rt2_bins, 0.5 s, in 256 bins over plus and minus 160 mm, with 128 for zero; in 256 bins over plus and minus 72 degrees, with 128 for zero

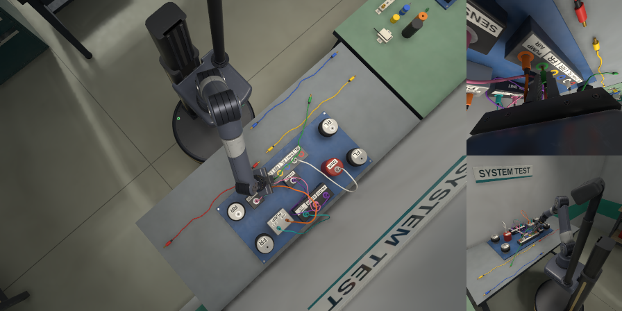R 532 -73 89, 26 51 -82, -89 45 -1, 12. Base. Camera 466 -250 1370, -10 10 -99, 68 73 0

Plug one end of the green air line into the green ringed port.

0 128 128 120 128 128 128 255 128 128 128
